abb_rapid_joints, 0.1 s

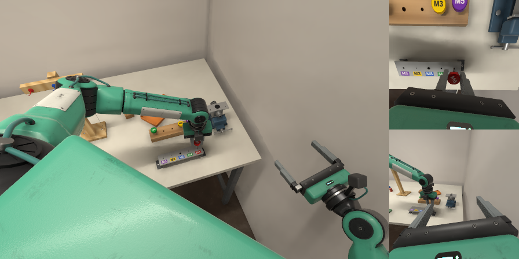R joints -4 21 -17 124 62 -39 128, 505 -69 340, 60 78 -16, 79 -57 23, 110. L joints 51 45 -84 90 61 -69 -92, 539 272 91, 0 1 -100, 62 -78 0, 29. Torso joints 872. Camera 118 38 853, 51 29 -81, 50 -86 0
T_ROB_R: MoveAbsJ [-4.4,20.9,-17.0,123.6,61.6,-39.0,128.0], vmax, fine, tool0;
T_ROB_R: g_MoveTo 110.0;
T_ROB_L: MoveAbsJ [50.8,44.9,-84.3,90.4,60.7,-68.8,-91.7], vmax, fine, tool0;
T_ROB_L: g_MoveTo 28.8;
Set_torso [872.0];

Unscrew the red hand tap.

T_ROB_R: MoveAbsJ [-4.4,21.0,-17.0,123.5,61.7,-39.0,128.0], vmax, fine, tool0;
T_ROB_L: MoveAbsJ [47.5,44.5,-79.6,90.4,59.0,-70.5,-65.6], vmax, fine, tool0;
T_ROB_L: g_MoveTo 22.6;
